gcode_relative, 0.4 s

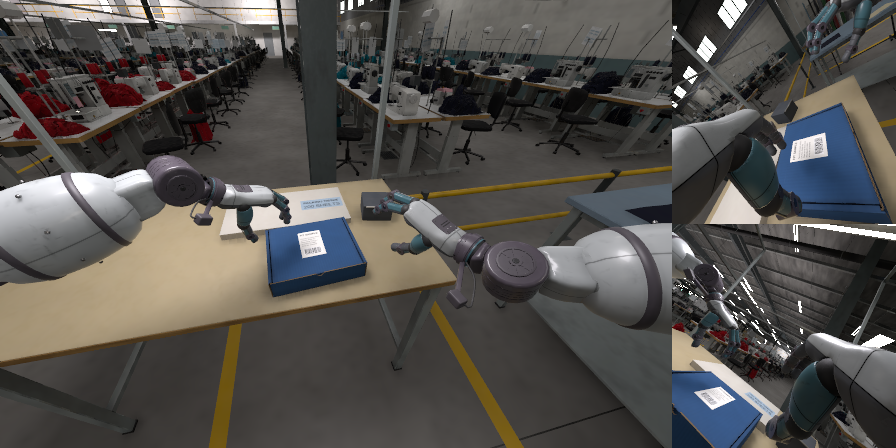R 607 -230 223, 68 30 -66, 60 28 75, 80, tips 21 8 153, 30 108 155, 6 108 154. L 733 71 173, 15 -13 -98, -46 87 -19, 80, tips 21 -8 153, 30 -108 154, 6 -108 154. Base. Camera 220 -17 581, 76 -15 -63, -20 -98 0

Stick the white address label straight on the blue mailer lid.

T1 G91 G1 X0.0 Y0.0 Z0.0 A0.0 B0.0 C0.0 S80.0
T2 G91 G1 X-33.7 Y55.3 Z20.7 A-7.4 B-4.1 C9.3 S79.7
